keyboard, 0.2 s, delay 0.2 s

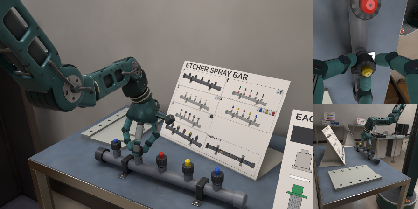R -85 463 823, -22 97 -11, -87 -24 -43, 31, tips 0 -24 154, 21 12 152, -20 12 153. Base. Camera 556, -2 37 93, 100 6 0

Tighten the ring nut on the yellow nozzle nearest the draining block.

> e25 x17 thumb 0 3 -1 index -4 -3 -2 middle 1 -1 -2
